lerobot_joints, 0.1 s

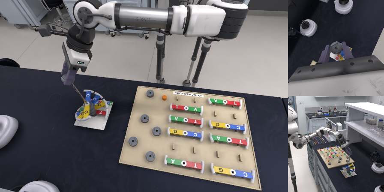R joints -16 106 81 97 94 61 -34, 736 -410 291, 37 -53 -76, -81 -59 1, 38. Torso joints 676. Base. Camera 1009 -79 668, -52 -14 -84, -17 98 -6
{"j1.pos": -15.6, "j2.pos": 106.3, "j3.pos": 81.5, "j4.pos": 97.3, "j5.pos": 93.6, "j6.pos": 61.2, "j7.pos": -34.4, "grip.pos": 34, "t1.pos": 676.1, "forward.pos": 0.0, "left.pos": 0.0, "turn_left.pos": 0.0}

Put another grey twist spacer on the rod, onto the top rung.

{"j1.pos": -15.7, "j2.pos": 105.9, "j3.pos": 82.1, "j4.pos": 97.8, "j5.pos": 94.4, "j6.pos": 60.6, "j7.pos": -34.9, "grip.pos": 27, "t1.pos": 676.1, "forward.pos": 0.0, "left.pos": 0.0, "turn_left.pos": 0.0}
